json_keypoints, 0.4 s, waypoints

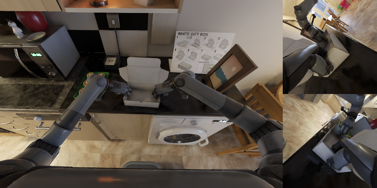R 530 -109 32, 16 4 -99, 2 100 4, 3, tips 16 40 121, 25 60 124, 6 60 123, -14 43 57. L 551 112 35, 36 -17 -92, 6 99 -15, 4, tips 16 -39 122, 25 -58 123, 6 -59 123, -14 -43 56. Base. Head 1 52. Camera 123 3 590, 61 1 -79, 1 -100 0
{"right": {"points": [511.2, -113.3, 150.8, 530.0, -120.3, 31.9, 530.5, -97.0, 32.9], "thumb": [15.7, 40.3, 121.3], "index": [24.7, 60.5, 124.2], "middle": [5.6, 59.8, 122.6], "ring": [-13.6, 43.2, 56.7]}, "left": {"points": [508.0, 131.6, 144.6, 552.2, 123.3, 32.7, 550.6, 99.9, 36.4], "thumb": [16.2, -38.7, 121.6], "index": [24.6, -58.4, 123.2], "middle": [5.6, -59.4, 123.0], "ring": [-13.6, -42.8, 56.5]}, "base": [0.0, 0.0, 0.000], "head": [0.014, 0.914]}

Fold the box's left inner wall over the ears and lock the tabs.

{"right": {"points": [511.7, -114.6, 143.0, 529.0, -120.1, 23.9, 529.4, -100.2, 24.7], "thumb": [20.1, 64.6, 109.3], "index": [23.7, 46.0, 119.0], "middle": [5.6, 47.3, 117.0], "ring": [-13.5, 43.0, 56.6]}, "left": {"points": [519.7, 121.8, 134.7, 552.1, 121.2, 18.7, 550.6, 101.3, 20.2], "thumb": [20.3, -61.1, 112.0], "index": [23.6, -48.5, 119.2], "middle": [5.6, -45.3, 115.8], "ring": [-13.5, -42.9, 56.4]}, "base": [0.1, 0.0, 0.000]}
